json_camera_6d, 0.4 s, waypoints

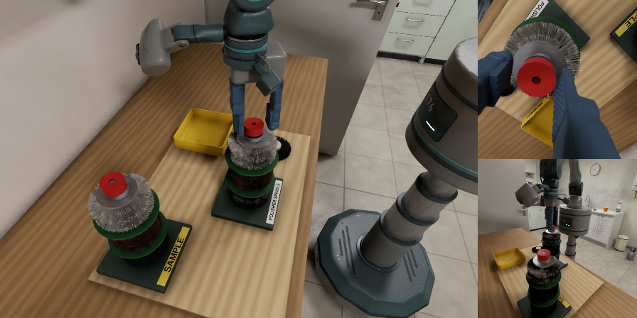R 7 -62 516, -2 68 74, -98 12 -13, 46. Camera 1443, 1 -67 -74
{"arm": {"position": [0.007, -0.062, 0.516], "rotation": [0.176, 0.726, -0.665, -0.984, 0.118, -0.131], "gripper": 0.046}}

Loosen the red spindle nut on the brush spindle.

{"arm": {"position": [0.012, -0.073, 0.526], "rotation": [-0.577, 0.599, -0.555, -0.817, -0.440, 0.374], "gripper": 0.046}}
